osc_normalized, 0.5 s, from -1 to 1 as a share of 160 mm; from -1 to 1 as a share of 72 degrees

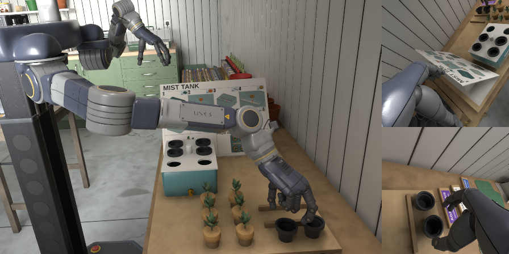R 676 -397 95, 0 -1 -100, 78 -63 0, 64, tips 15 7 124, 24 87 125, 6 86 125, -10 40 66, -21 39 60. L 300 226 361, 0 0 -100, -92 40 0, 96, tips 15 12 123, 21 -106 124, 4 -106 125, -13 -107 122, -28 -104 102. Base. Camera 477 -1002 560, -3 93 -37, 100 1 -6

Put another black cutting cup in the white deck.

[-0.019, -0.003, -0.130, 0.004, -0.004, -0.007, -0.35, 0.000, 0.000, 0.000, 0.000, 0.000, 0.000, 0.000, 0.000, 0.000, 0.000, 0.000, 0.000, 0.000, 0.000, 0.000, 0.000, 0.000, 0.000, 0.000, 0.000, 0.000, -1.00, 0.000, 0.000, 0.000, 0.000, 0.000, 0.000, 0.000, 0.000, 0.000, 0.000, 0.000, 0.000, 0.000, 0.000, 0.000, 0.000, 0.000, 0.000]
